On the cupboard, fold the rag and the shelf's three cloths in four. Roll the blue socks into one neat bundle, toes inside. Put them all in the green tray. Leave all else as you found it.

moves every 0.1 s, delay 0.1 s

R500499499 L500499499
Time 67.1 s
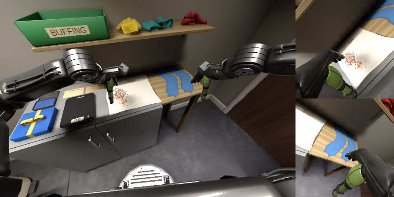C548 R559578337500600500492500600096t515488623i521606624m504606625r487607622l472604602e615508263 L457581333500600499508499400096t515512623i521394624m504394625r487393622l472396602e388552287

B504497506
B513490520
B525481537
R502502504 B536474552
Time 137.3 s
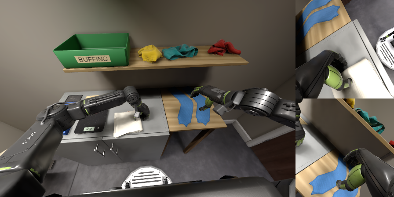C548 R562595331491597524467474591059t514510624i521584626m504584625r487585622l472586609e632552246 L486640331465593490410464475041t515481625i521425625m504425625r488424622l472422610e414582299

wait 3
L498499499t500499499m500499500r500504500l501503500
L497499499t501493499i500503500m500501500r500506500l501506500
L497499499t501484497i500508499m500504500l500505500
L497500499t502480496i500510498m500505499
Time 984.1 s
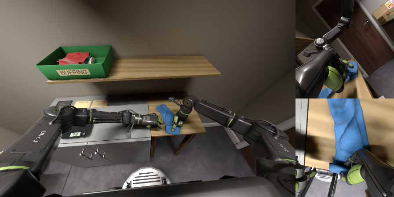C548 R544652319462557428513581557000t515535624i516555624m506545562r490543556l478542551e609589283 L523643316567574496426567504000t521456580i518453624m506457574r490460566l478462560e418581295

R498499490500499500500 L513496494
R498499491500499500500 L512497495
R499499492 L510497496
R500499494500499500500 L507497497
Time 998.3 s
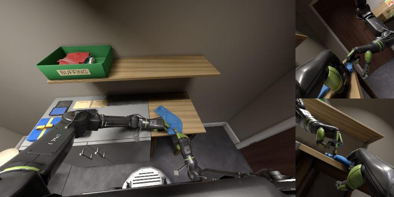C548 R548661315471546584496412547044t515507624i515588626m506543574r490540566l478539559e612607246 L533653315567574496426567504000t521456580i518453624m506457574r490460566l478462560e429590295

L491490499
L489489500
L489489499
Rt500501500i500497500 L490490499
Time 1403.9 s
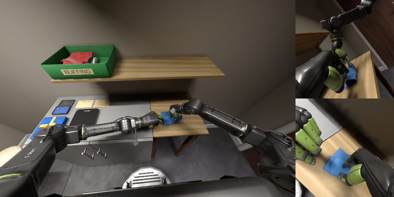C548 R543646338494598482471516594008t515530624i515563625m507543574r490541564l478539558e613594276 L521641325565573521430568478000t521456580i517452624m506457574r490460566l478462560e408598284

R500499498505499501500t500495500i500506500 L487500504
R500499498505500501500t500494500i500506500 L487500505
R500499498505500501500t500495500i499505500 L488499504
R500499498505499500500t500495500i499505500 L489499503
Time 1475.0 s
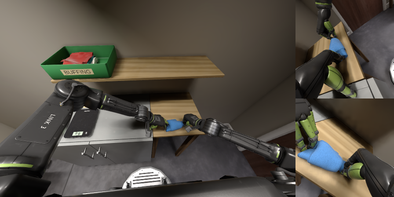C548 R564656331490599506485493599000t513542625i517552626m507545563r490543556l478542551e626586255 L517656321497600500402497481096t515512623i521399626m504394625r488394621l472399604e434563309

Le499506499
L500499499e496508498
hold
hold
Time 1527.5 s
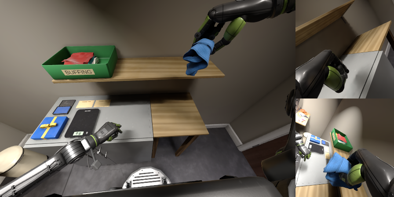C548 R540531326471595512414469539004t516533623i516561624m507545563r490543556l478541551e615553293 L461638309530588536444547432000t521456581i517452625m506457574r490460566l478461560e379595224

B502524519
R491498499501499499500 B501517513
hold
hold
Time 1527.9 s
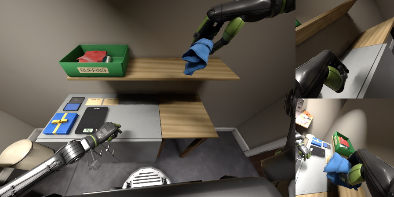C549 R538530326472595513413469539004t516533623i516561624m507545563r490543556l478541551e616552293 L460638309531588536444548432000t521456581i517452625m506457574r490460566l478461560e380594223

R514500498 B500499500
B501500501
B501502502
B500504503
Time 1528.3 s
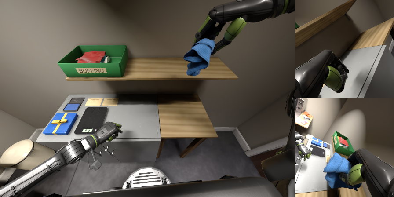C548 R541535326471595513414468539004t516533623i516561624m507545563r490543556l478541551e614557293 L461642310530588536443547433000t521456581i517452625m506457574r490460566l478461560e378599225

B500505503
L499499498 B501505504
B501505504
B500505504
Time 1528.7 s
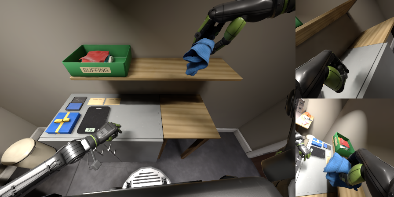C549 R538530322472595513414469539004t516533623i516561624m507545563r490543556l478541551e613552288 L458637306531588536443547433000t521456581i517452625m506457574r490460566l478461560e377594221

B500506504
B501506505
B501507506
B501508506
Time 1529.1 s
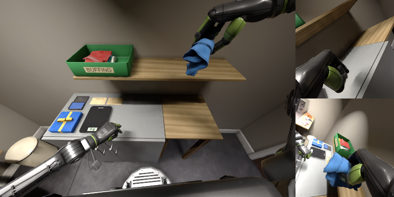C548 R538530326471595513413468539004t516533623i516561624m507545563r490543556l478541551e613552293 L459637309531588536443547432000t521456581i517452625m506457574r490460566l478461560e377594224

B500508506
B500508507
B501508507
B501509507
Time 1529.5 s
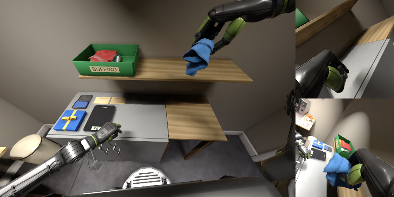C548 R537529325471595513413469538004t516533623i516561624m507545563r490543556l478541551e613552293 L458637308530588536444547432000t521456581i517452625m506457574r490460566l478461560e377594222

B501510508
B501510508
B501510508
B501510508
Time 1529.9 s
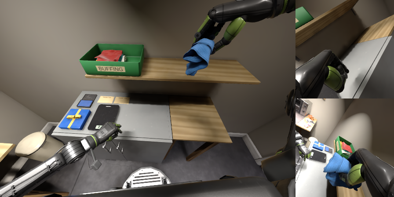C548 R539528322471595513414469539004t516533623i516561624m507545563r490543556l478541551e613551288 L459636305531588536443547433000t521456581i517452625m506457574r490460566l478461560e377593221

B501510508
B501510508
B501511509
B501511509
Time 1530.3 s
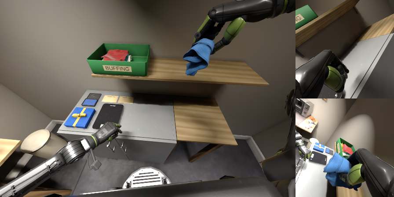C548 R538531325471595513414469539004t516533623i516561624m507545563r490543556l478541551e613554291 L459639308531588536443547433000t521456581i517452625m506457574r490460566l478461560e377596224

B501511509
B501511509
B501511509
B501510508
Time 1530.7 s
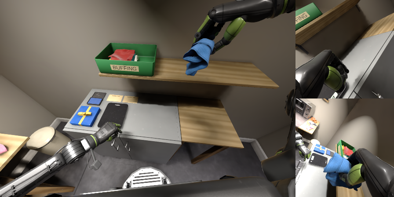C548 R541533327471595513413469539004t516533623i516561624m507545563r490543556l478541551e616555294 L462640310531588536443547433000t521456581i517452625m506457574r490460566l478461560e380597226

B501510508
B501510508
B501511509
B501510508
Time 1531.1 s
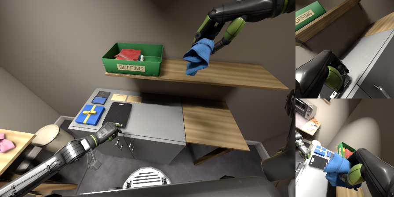C548 R535530324471595513413469539004t517533623i516561624m507545563r490543556l478541551e610553290 L455638306531588536444547432000t521456581i517452625m506457574r490460566l478461560e374595221

B501510508
B501510508
B501509508
B501509507
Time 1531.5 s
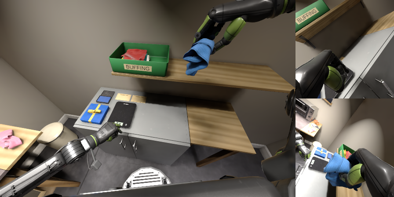C548 R538529325471595513413469538004t517533623i516561624m507545563r490543556l478541551e614551292 L459636307530588536444547432000t521456581i517452625m506457574r490460566l478461560e378593222

B501509506
B501508506
B500507507
B500507506
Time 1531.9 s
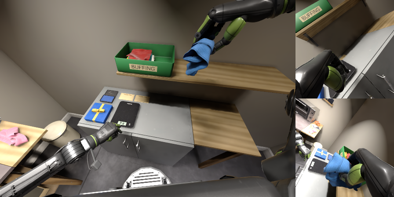C548 R539530326471595513413469539004t517533623i516561624m507545563r490543556l478541551e615552293 L460637308531588536444547432000t521456581i517452625m506457574r490460566l478461560e379594223

B501507505
B501507505
B501506505
B500505504
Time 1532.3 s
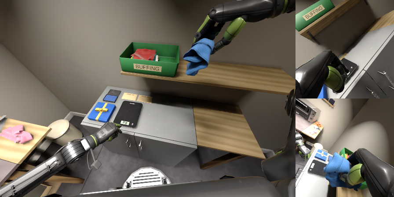C548 R539530325471595513413469538004t517533623i516561624m507545563r490543556l478541551e614553293 L460638308530588536444547432000t521456581i517452625m506457574r490460566l478461560e379595223

B500505504
B500504504
B501503503
B501503502
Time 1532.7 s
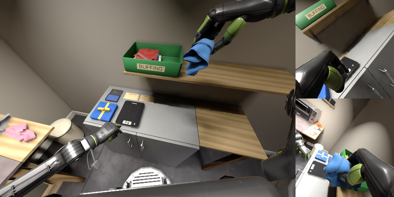C548 R538531323471595513413469538004t517533623i516561624m507545563r490543556l478541551e613554291 L459639305530588536444547432000t521456581i517452625m506457574r490460566l478461560e378596220

B500503502
hold
hold
B500501501
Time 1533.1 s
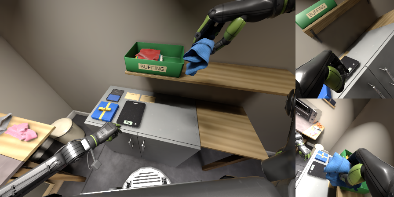C548 R544534325471595513413469539004t517533623i516561624m507545563r490543556l478541551e619557292 L464642308531588536444547432000t521456581i517452625m506457574r490460566l478461560e383599222

B501507506
B502519515
B502529523
B502530524
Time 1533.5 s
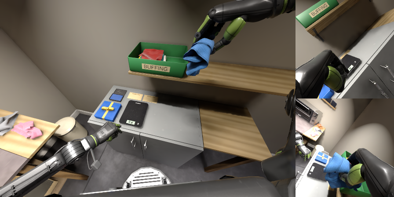C548 R541535326470595513413468538004t517533623i516561624m507545563r490543556l478541551e616557293 L461642308530588536444547432000t521456581i517452625m506457574r490460566l478461560e380599223

B502522517
hold
hold
hold
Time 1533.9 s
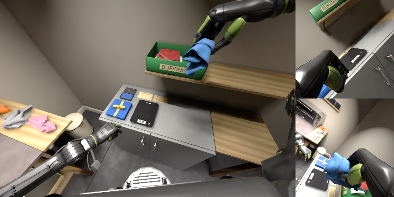C548 R538532321472595513413469539004t517533623i516561624m507545563r490543556l478541551e615555287 L459640305532588536443548433000t521456581i517452625m506457574r490460566l478461560e379597220

hold
hold
hold
hold
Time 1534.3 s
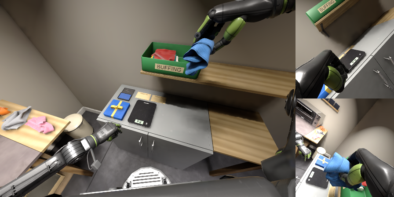C548 R540530326471595513414468539004t517533623i516561624m507545563r490543556l478541551e614552292 L460637309531588536443547433000t521456581i517452625m506457574r490460566l478461560e378594224

hold
hold
hold
hold
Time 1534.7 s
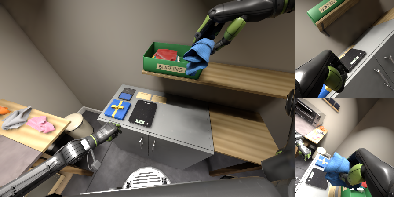C549 R538532323472595513413469539004t517533623i516561624m507545563r490543556l478541551e613555290 L458640306531588536443547432000t521456581i517452625m506457574r490460566l478461560e377597221

hold
hold
hold
hold
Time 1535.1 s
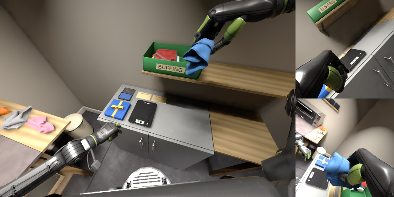C549 R538532323471595513413469539004t517533623i516561624m507545563r490543556l478541551e612555290 L458640306531588536443547432000t521456581i517452625m506457574r490460566l478461560e376597221

hold
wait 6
R500499502
R501499506
R503499512500499501500
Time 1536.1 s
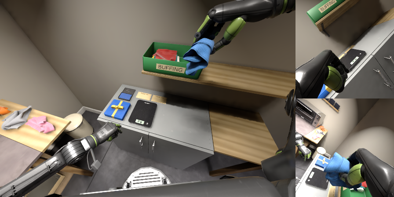C549 R538532324471595513413469539004t517533623i516561624m507545563r490543556l478541551e612555291 L458640306531588536443547432000t521456581i517452625m506457574r490460566l478461560e376597221

R504499517501499502500
R505499523501499502500
R506499527501498502500
R507499529501498502500
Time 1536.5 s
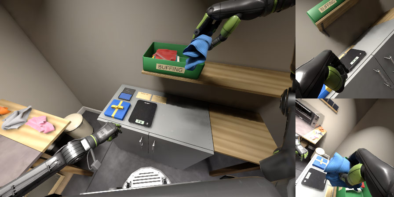C549 R539532332469594513414466537004t517533623i516561624m507545563r490543556l478541551e610556293 L458640306531588536443547432000t521456581i517452625m506457574r490460566l478461560e376597221

R507499530501498503500
R507498530501498503500
R507499530501498502500
R506499528501498502500
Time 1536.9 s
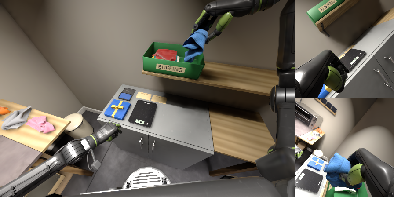C549 R542532344465593513414463534004t517533623i516561624m507545563r490543556l478541551e606556297 L458640306531588536443547432000t521456581i517452625m506457574r490460566l478461560e376597221

R506499526501498503500
R506500524501498503500
R506501524501498503500
R506503525501498503500
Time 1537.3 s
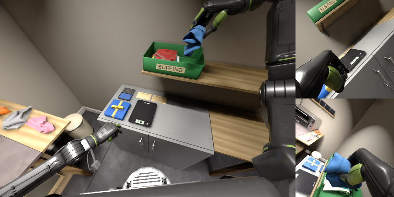C549 R545532358460591512414458531004t517534623i516561624m507545563r490543556l478541551e600555302 L458640306531588536443547432000t521456581i517452625m506457574r490460566l478461560e376597221

R506504525501497504500
R506506524501497504500
R505507521501498503500
R504507514501498503500
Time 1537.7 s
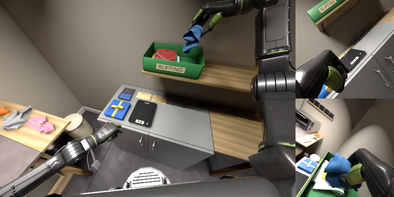C549 R547534369454588510416453526004t517534623i516561624m507545563r490543556l478541551e594553306 L458640306531588536443547432000t521456581i517452625m506457574r490460566l478461560e376597221

R503508509501499502500
R502509504501500501500
R501510500501500501500
R501513499501500501500
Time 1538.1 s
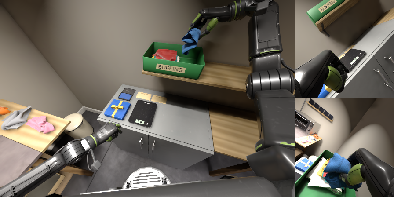C549 R548538374451587510417450524004t517534623i516561624m507545563r490543556l478541551e591553307 L458640306531588536443547432000t521456581i517452625m506457574r490460566l478461560e377597221

R500516499501500501500
R500517499
R501517498500500501500e507513494
R501517498500500502500
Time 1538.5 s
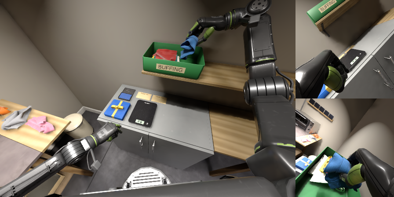C549 R548546375450586511418449524004t517534623i516561624m507545563r490543556l478541551e593559306 L458640306531588536443547432000t521456581i517452625m506457574r490460566l478461560e376597221

R501517499
R501515498
R501513498
R500509499
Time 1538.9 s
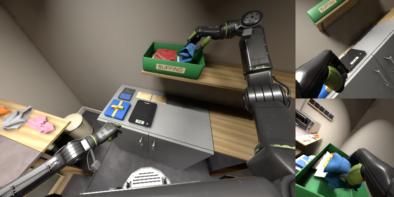C549 R549553375448585511419447524004t517534623i516561624m507545563r490543556l478541551e595565304 L458640306531588536443547432000t521456581i517452625m506457574r490460566l478461560e376597221

R500505499
hold
hold
hold
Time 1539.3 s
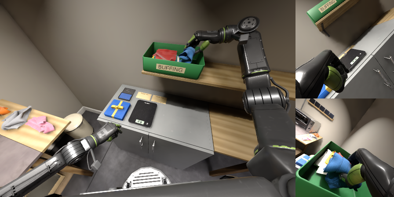C549 R549557375448585511419447524004t517534623i516561624m507545563r490543556l478541551e596567303 L458640306531588536443547432000t521456581i517452625m506457574r490460566l478461560e376597221

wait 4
R498499499501500501500
R496499499
R494499499501500502500
R494499500
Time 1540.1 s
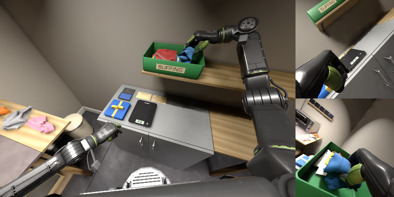C549 R548556375447584512419446524004t517534623i516561624m507545563r490543556l478541551e596567303 L458640306531588536443547432000t521456581i517452625m506457574r490460566l478461560e376597221

R494499500500499502500
R496499500
R498500499501500501500
R500501498
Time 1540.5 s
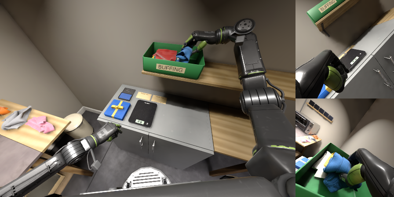C549 R546557376445583512420444523004t517534623i516561624m507545563r490543556l478541551e595568304 L458640306531588536443547432000t521456581i517452625m506457574r490460566l478461560e377597221

R501502498
R501502498
R501502499
R501502499
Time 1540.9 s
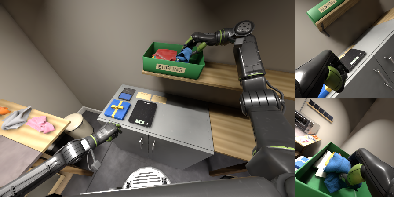C549 R546558375445583513421444523004t517534623i516561624m507545563r490543556l478541551e595570303 L458640306531588536443547432000t521456581i517452625m506457574r490460566l478461560e376597221

R502502498500500499500
R503501497499500498500
R504500497499500497500
R505500497499500497500
